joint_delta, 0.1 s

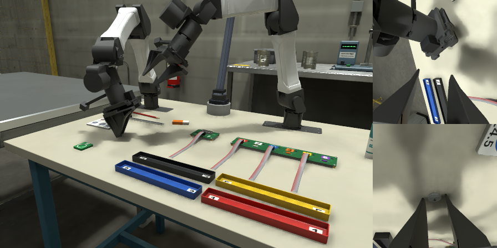R joints 13 25 97 58 69 -93, 418 -195 14, -9 34 -93, -96 -28 -1, 30. L joints 50 16 83 43 97 99, 369 -97 190, 49 -39 -78, -61 48 -63, 46. Camera 1053 342 304, -86 -40 -31, -43 90 1

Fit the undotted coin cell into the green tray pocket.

R500500501506500501488
